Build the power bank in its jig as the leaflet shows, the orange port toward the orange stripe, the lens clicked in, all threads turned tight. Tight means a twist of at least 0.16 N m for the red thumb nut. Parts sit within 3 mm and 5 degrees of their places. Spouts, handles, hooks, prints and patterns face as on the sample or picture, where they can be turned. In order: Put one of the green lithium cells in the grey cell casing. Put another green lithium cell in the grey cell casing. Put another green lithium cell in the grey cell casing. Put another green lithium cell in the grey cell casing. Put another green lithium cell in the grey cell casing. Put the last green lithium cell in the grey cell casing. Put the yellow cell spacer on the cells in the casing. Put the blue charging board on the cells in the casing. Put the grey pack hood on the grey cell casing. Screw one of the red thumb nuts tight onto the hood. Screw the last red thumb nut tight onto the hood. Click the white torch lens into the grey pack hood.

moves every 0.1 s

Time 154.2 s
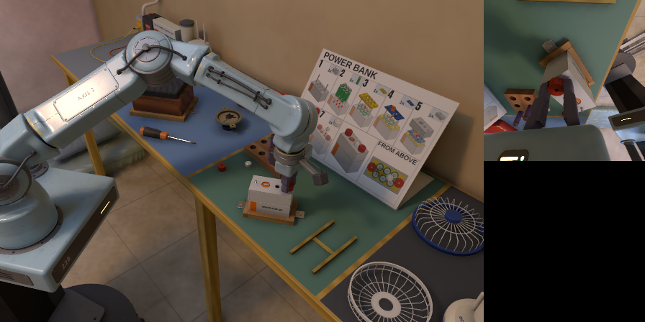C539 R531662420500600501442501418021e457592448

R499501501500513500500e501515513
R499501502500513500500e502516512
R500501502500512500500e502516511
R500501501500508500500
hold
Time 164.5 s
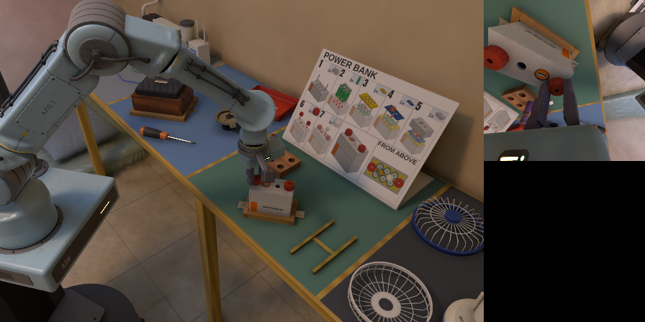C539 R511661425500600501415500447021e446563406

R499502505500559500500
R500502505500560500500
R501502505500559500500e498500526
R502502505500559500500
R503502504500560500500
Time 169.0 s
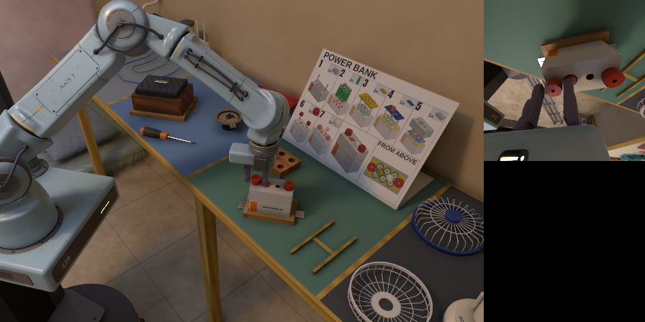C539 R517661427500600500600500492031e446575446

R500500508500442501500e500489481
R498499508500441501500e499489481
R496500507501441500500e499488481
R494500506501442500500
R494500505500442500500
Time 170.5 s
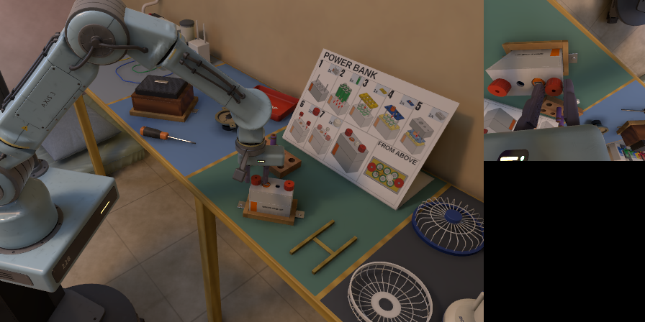C539 R509661427500600500400500493031e445562412

R502500493500445500500
R502500493500445500500
R504500494500444500500
R506500496501445500500
R506500498501450501500
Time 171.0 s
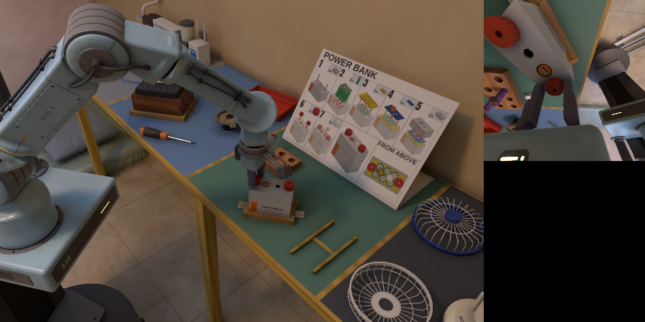C539 R511661424500600500455500411031e447564400

R505500500500461500500
R504501502500475500487
R502500501500489500500
hold
hold
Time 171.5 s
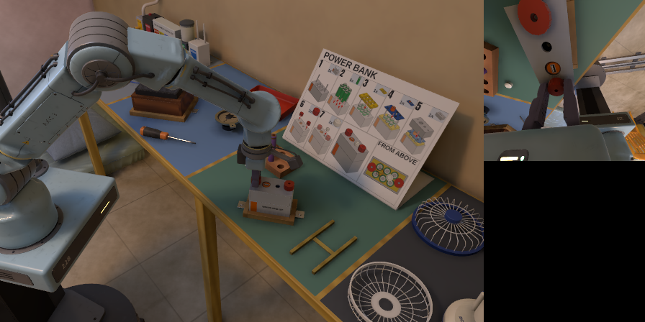C539 R513661424500600500485500401023e449566397

hold
hold
R500500500500500500490
hold
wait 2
R499500500500507500500
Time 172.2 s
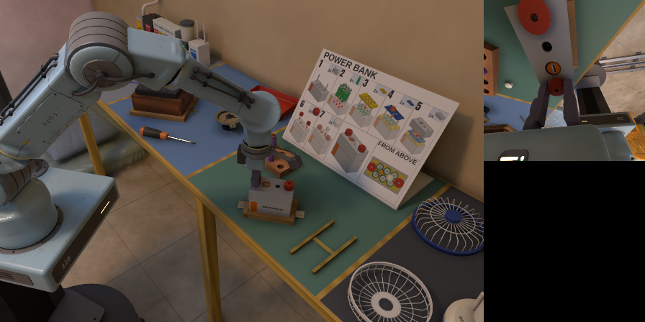C539 R513661424500600500484500401022e449566397

R498501500500518500500
R497501501500532500500
R496501502500546500500
R496501503500553500500
R496501504500556500500e495495523
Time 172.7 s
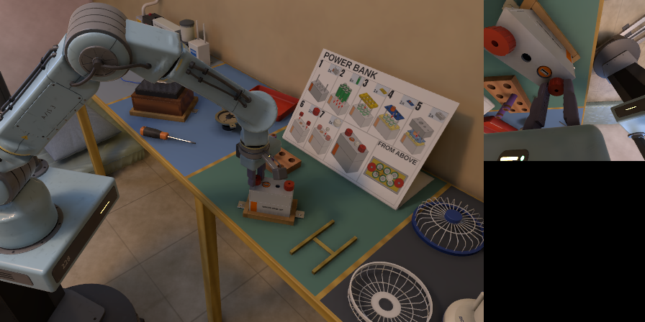C539 R511661425500600501427500432022e447564403

R497501505499557500500
R498502506499558500500
R500502506500558500500
R501502506500558501500
R503502506499558501500
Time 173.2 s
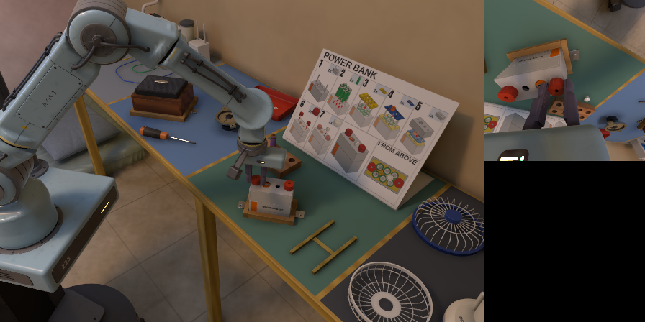C539 R510661427500600501402500522022e445563415

R504502505499558501500
R505502504500558500500
R506502503500559500500
R506502502500559500500e501507525
R506502500500559500500
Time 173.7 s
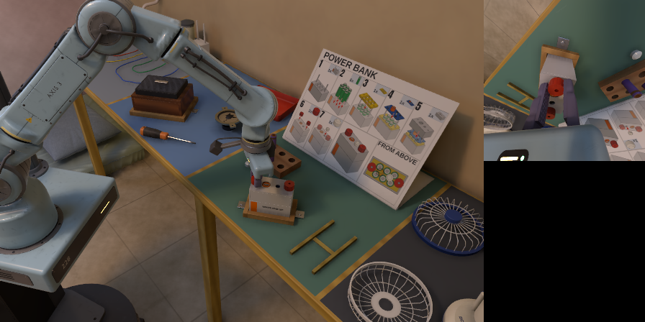C539 R512661430500600501475499597022e445565427

R506502499500559501500
R506502498500558501500
R506502497500558500500
R505502495500558500500
R504502494500558500500
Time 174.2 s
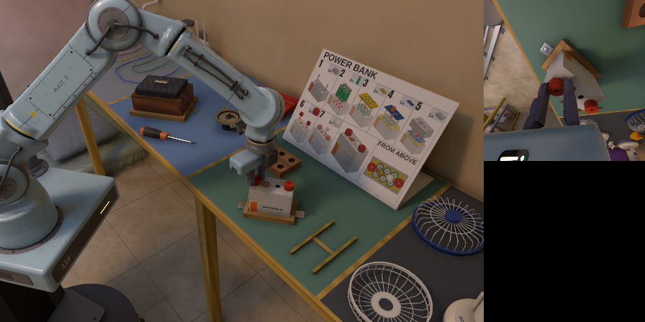C539 R515661429500600501575499566022e445570438

R502502494499558500500
R501502494499559500500e501515524
R500502494500559500500e501516524
R498502494500558500500
R497502494500559500500
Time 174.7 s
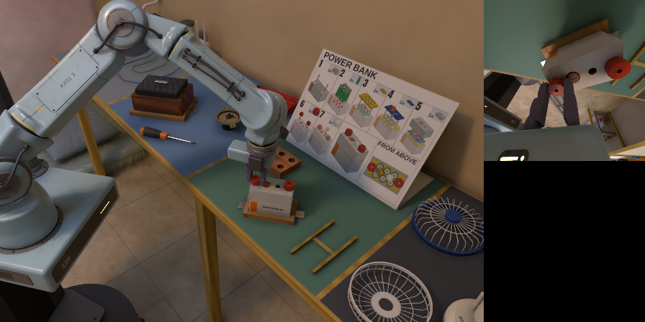C539 R516661426500600501593500463022e445576449

R496502495500558500500
R495502496500558501500
R494502498500559501500
R494502499500558500500
R494502501500553500500e499525523
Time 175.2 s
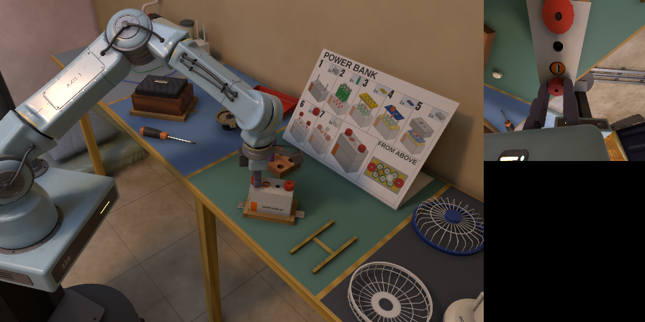C539 R513662424500600500498500400022e445586461

R496502501500542500500
R497502501500529501500
R499502501500514500500
hold
hold
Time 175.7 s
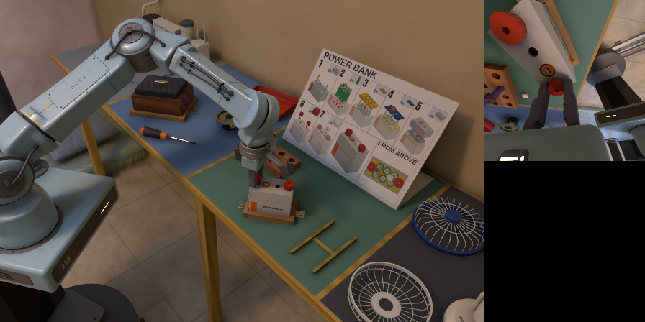C539 R512662424500600500454500411022e444592466

R500502500500500500510
R500502500500499500509
hold
hold
R500500500500496500500
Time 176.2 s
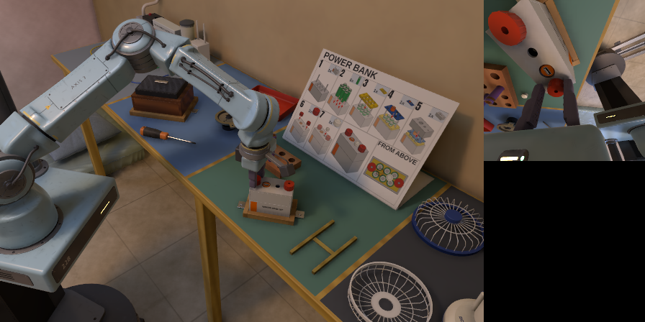C539 R512662424500600500454500411031e444593466

R501499497500485500500
R502499495500470501500
R505500496500455501500
R507500500500445500500
R507499502500442500500
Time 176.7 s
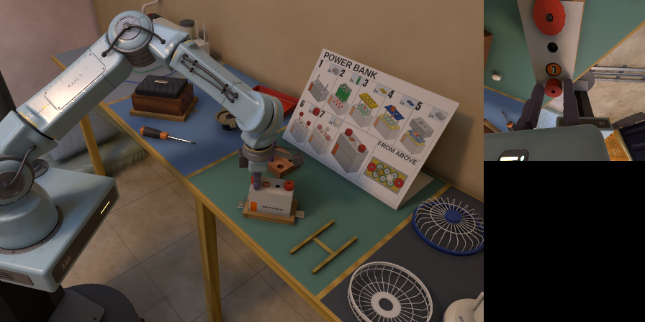C539 R514662423500600500516500401031e445585458

R507499503501442500500
R507500504501442500500
R505500505500441500500
R503500507500441500500e501488483
R502500508500442500500
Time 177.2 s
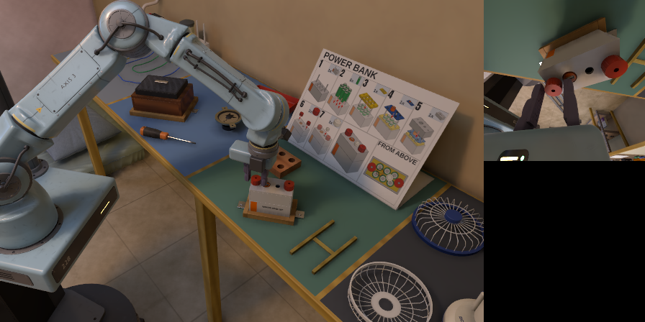C539 R517662426500600500595500470031e446576447

R501500508500442500500
R499500507500441500500
R497500507500442500500
R496500506500443500500
R494500505500442500500
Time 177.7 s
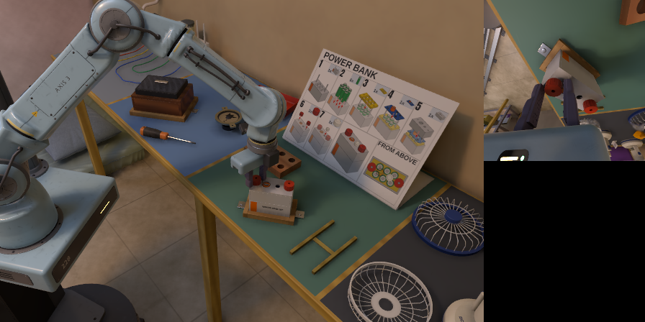C539 R516662429500600500577500563031e446569436

R493499504500441501500
R493499503500442501500
R493500500500442500500
R492500498500442500500e498492482
R492500498501441500500e498493481
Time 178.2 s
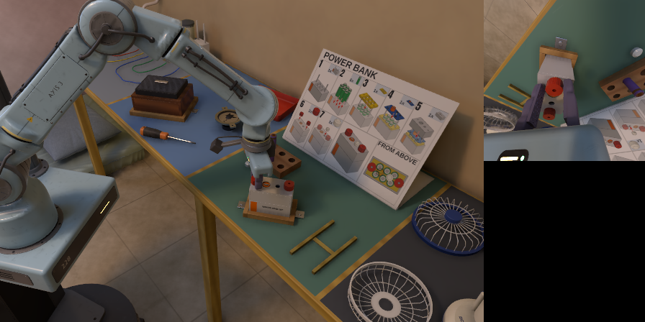C539 R512661431500600500479500598031e445564425

R493501497501442500500
R495500494500442500500
R496499493500441500500
R497500493500442500500
R499500492501443500500
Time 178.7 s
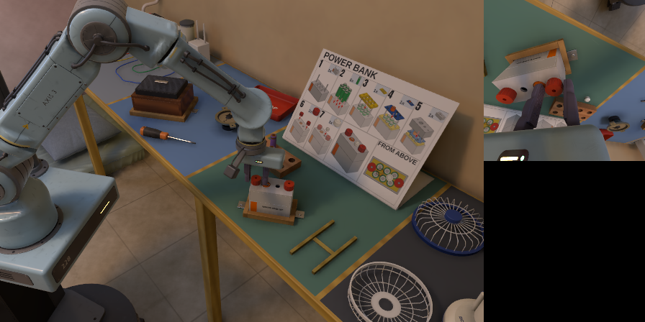C539 R509661428500600500401500515031e445562413

R501500493501444500500
R502500493500444500500
R503500494500445500500
R505500495501444500500e505506482
R507500496501446500500
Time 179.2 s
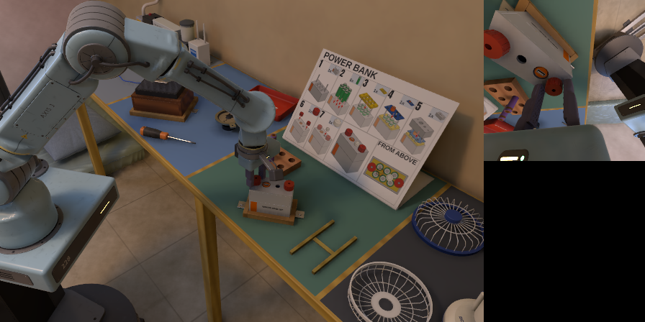C539 R511661424500600500438500421031e447564401

R506500499500456500500
R504501501500468500486
R502500502500482500500
hold
hold
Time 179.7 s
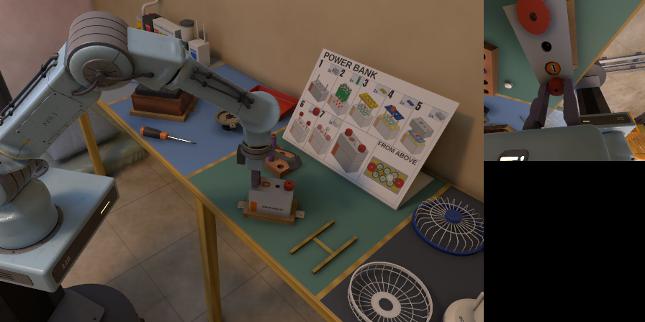C539 R513661424500600500484500401022e449566397

R500500500500500500492
hold
R500500500500502500500
R499500500500513500500
R498500500500525500500
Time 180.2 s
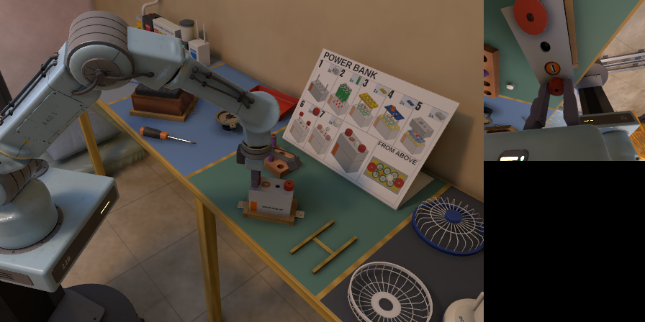C539 R512661424500600500477500403022e448566398

R497501501500539500500
R496501502500551500500
R496501504499555500500
R497501504499556500500
R498501505500557500500
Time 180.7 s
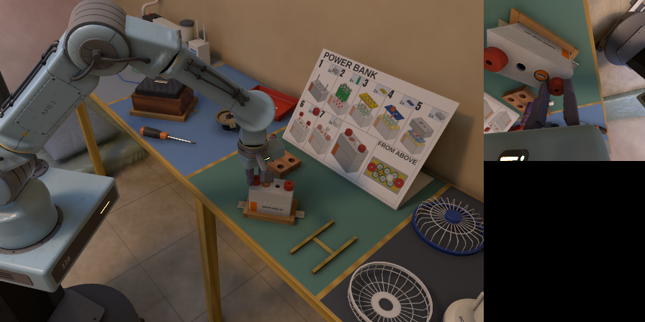C539 R511661426500600500409500458022e446563406

R499501505500557500500
R500501506500559501500e498500526
R502501506499559501500
R503501505499559501500
R504501504500558500500
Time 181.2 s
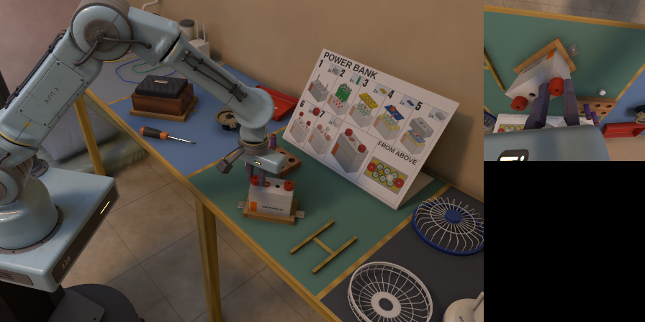C539 R511661429499600500421499561022e445563419

R505501503500558500504
R506502502499559500500
R506502501499559500500
R506501500500558500500
R506501499500558500500
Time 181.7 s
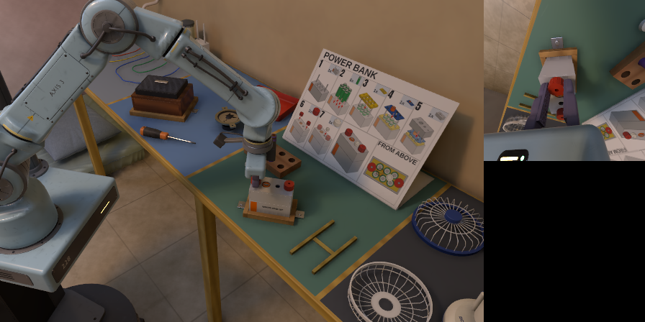C539 R514661430500600501519499598021e445566430

R505502498500559500500
R505502496500559500500e502511523
R504502495500558500500e502513524
R503502495500558500500
R502502494500558500500
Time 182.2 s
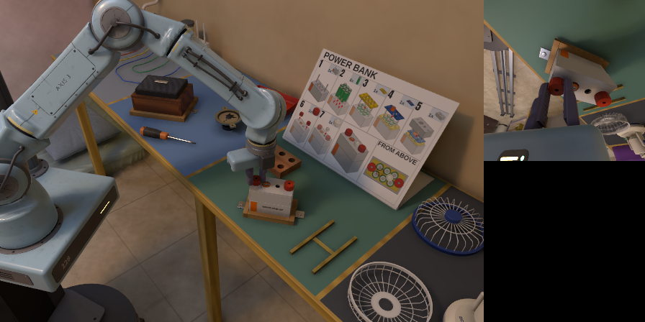C539 R516662428500600501596500527021e445572441

R501502494500558500500
R499502494500559501500
R498502494500558501500
R497502495500558500500
R496502496500558500500
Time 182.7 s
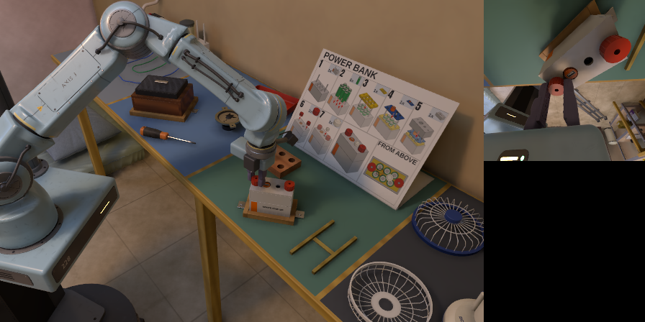C539 R515662425500600501569500427021e445579452

R495502497500559500500
R494502498500559500500e499523525
R494502499500558501500e499526525
R495502500499549501500
R496502501499537500500
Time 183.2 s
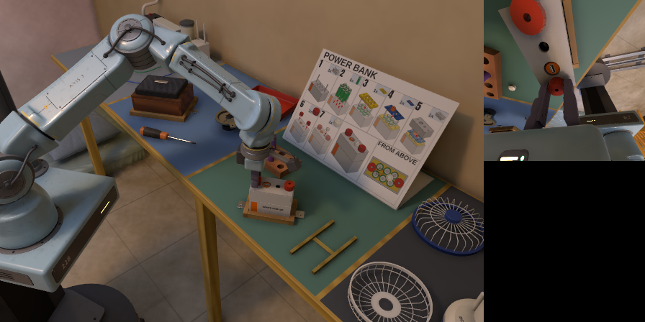C539 R512662424500600500471500404021e445590464

R498501500500521500500
hold
hold
R500501500500500500510
hold
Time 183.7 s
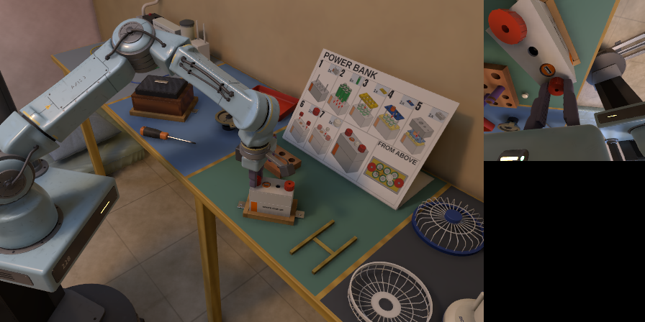C539 R512662425500600500454500411021e444592466

hold
R500501500
R500501500500499500500
R500500498500490500500
R501499496500479500500
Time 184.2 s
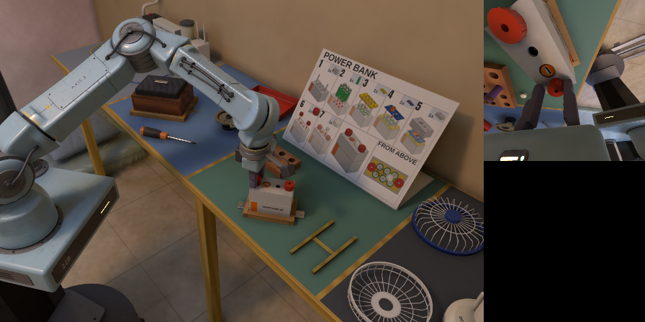C539 R512662424500600500459500409031e444592465

R503499495500465500500
R506499498500452500500
R507499500500446500500
R507500502500445500500
R506500503500445500500
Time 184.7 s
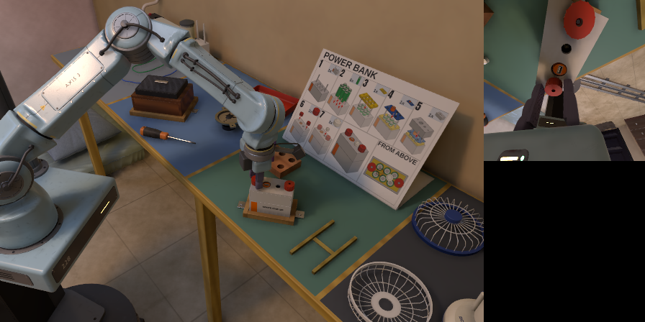C539 R515662424500600500543500410031e446582455

R506499504500445500500
R505499506500445500500
R504500507500445500500
R502500507500445500500e501490484
R500500507500444500500
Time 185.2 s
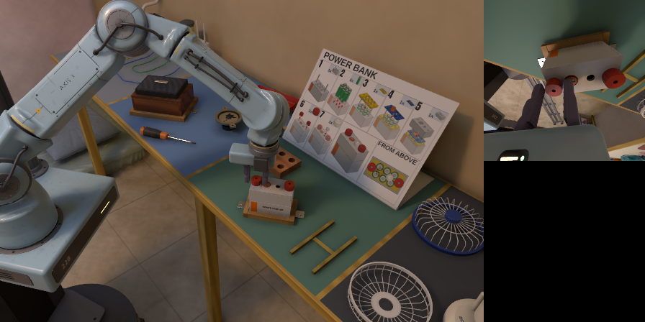C539 R517662427500600500600500491031e446574444

R499500507500445500500
R498500506500446500500
R496500506500445500500
R494500506500445500500
R494500504500445500500
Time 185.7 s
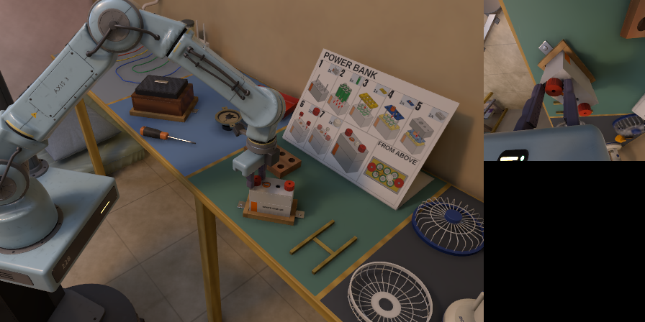C539 R515662430500600501558499581031e445568434

R493500503500445500500
R493499501500445500500
R492500500500445500500e498493484
R493500498500445500500
R493500497500445500500
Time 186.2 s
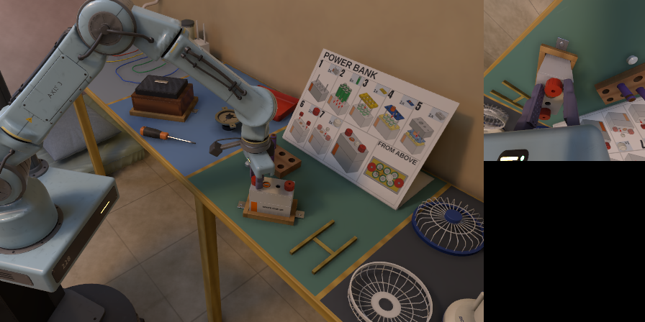C539 R511662431500600501459499591031e445564424

R494500495500445500500
R496500495500445500500
R497500494500445500500
R498500493500445500500
R499500492500445500500
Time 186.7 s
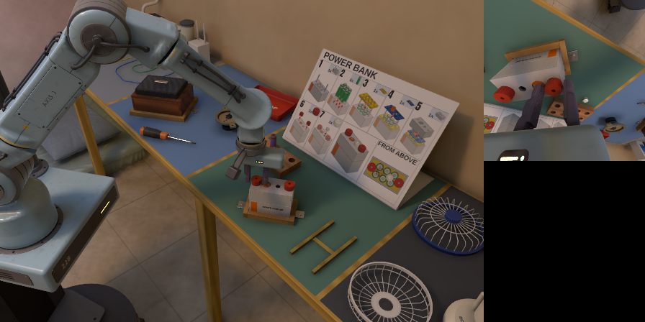C539 R509661427500600500401500511031e445562412

R501500493501445500500
R503500493501444500500
R504500494500445500500e505505483
R505500497500454500500
R505500500500467500487
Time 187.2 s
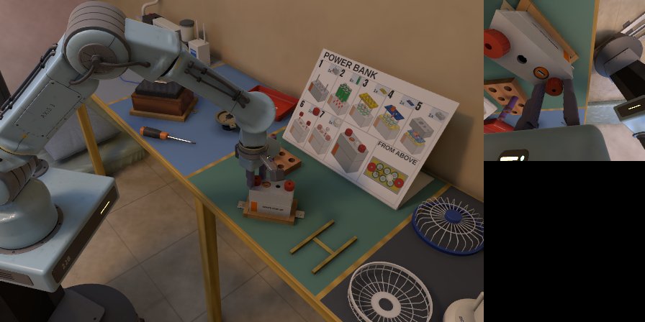C539 R511661424500600500436500423031e447564402

R503500500500481500500
R501500501500493500500
hold
R500500500500500500492
hold
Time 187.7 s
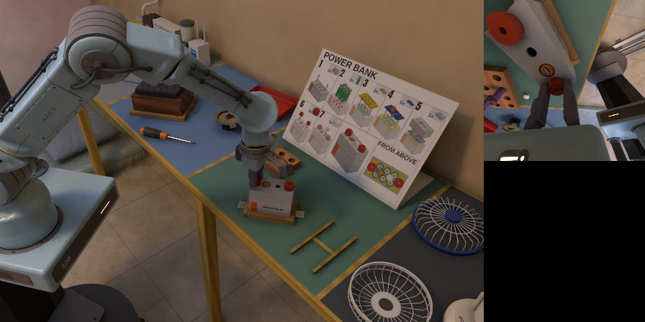C539 R512661424500600500451500413021e448565400

R500500500500501500500
R499500501500510500504
R498501501500522500500
R497501502500536500500
R497501504500549500500
